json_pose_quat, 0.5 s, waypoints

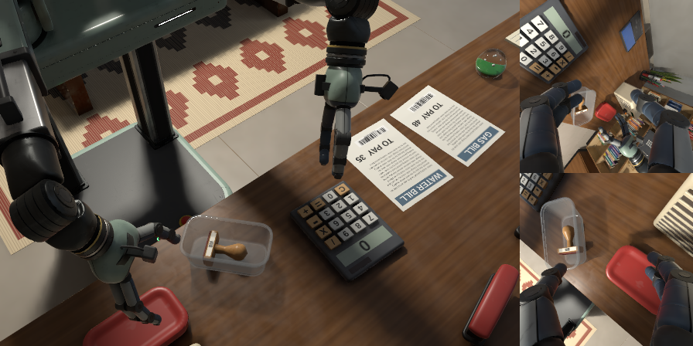R 638 -198 114, 21 39 -90, 61 -77 -19, 115, tips 0 -67 146, 12 65 147, -12 65 147. L 702 104 233, 44 -45 -77, 60 -50 63, 70, tips 0 44 146, 12 -43 146, -12 -43 147. Camera 1029 -300 859, -48 38 -79, 62 78 -1
{"right": {"position": [0.638, -0.198, 0.114], "rotation": [0.156, -0.926, -0.303, -0.165], "gripper": 0.115, "thumb": [0.000, -0.067, 0.146], "index": [0.012, 0.065, 0.147], "middle": [-0.012, 0.065, 0.147]}, "left": {"position": [0.702, 0.104, 0.233], "rotation": [0.316, 0.857, 0.390, 0.115], "gripper": 0.070, "thumb": [0.000, 0.044, 0.146], "index": [0.012, -0.043, 0.146], "middle": [-0.012, -0.043, 0.147]}}

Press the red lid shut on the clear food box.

{"right": {"position": [0.646, -0.257, 0.109], "rotation": [0.203, -0.772, -0.566, -0.206], "gripper": 0.116, "index": [0.012, 0.066, 0.147], "middle": [-0.012, 0.066, 0.147]}, "left": {"index": [0.012, -0.043, 0.147]}}
